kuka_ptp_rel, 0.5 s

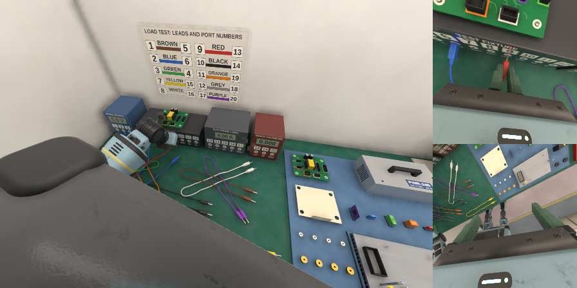R joints 130 43 -75 104 -61 115 -110, 377 -211 494, 0 0 -100, 0 -100 0, 110. L joints 20 39 -3 100 27 -74 24, 493 466 51, 50 15 -85, 26 -96 -1, 11. Torso joints 493. Base. Head 28 47. Camera 117 37 616, 60 31 -73, 46 -89 0

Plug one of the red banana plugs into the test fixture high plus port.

L: PTP_REL {A1 1.05, A2 -0.19, A3 -0.41, A4 -1.18, A5 0.02, A6 0.19, A7 -0.43}
L: GRIP(0.0)
